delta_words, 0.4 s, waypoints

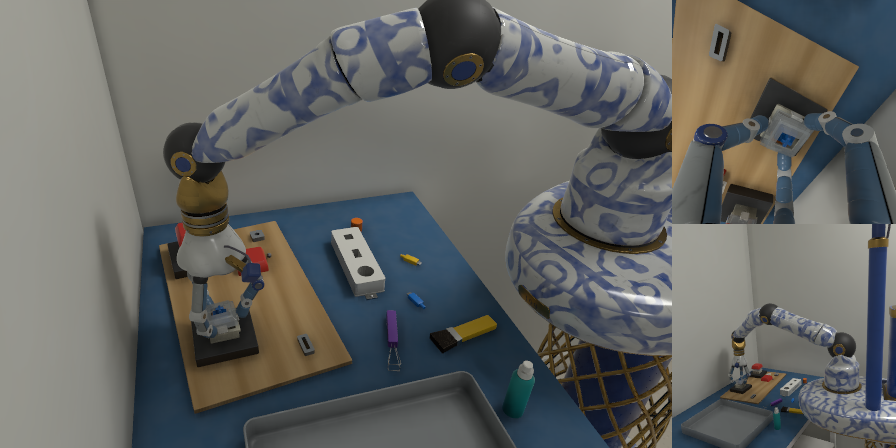R -161 538 547, 3 100 -8, -96 1 -28, 47, tips 0 -28 146, 29 18 146, -27 16 146. Base. Camera 601, 1 57 82, 100 -1 0

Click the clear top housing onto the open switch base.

R right 3 down 1 near 1 tipaway 1 tipleft 2 close 15t500514494i476490491m524490490 B500500500
